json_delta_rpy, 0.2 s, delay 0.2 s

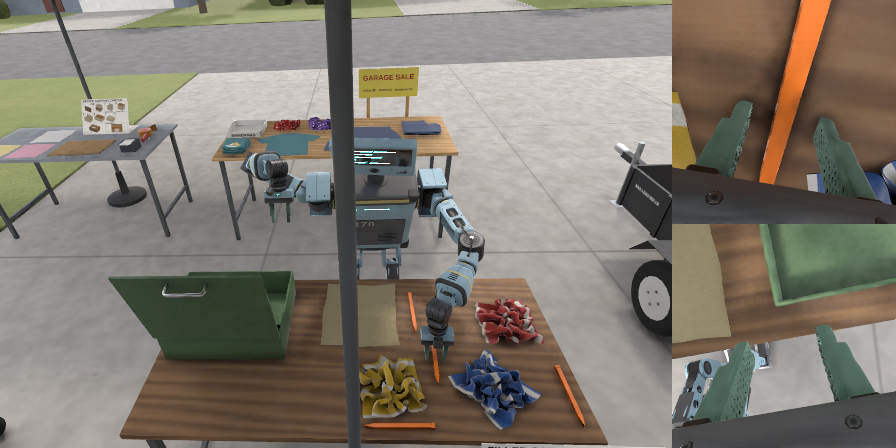R 256 -390 370, 30 0 -95, 1 -100 0, 50. L 659 187 20, 14 1 -99, 8 100 2, 50. Base. Camera 1625 -99 1265, -83 -4 -56, -2 100 -5

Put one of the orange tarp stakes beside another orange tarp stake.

{"left": {"position": {"x": 0.0, "y": -0.1, "z": -4.6}}}
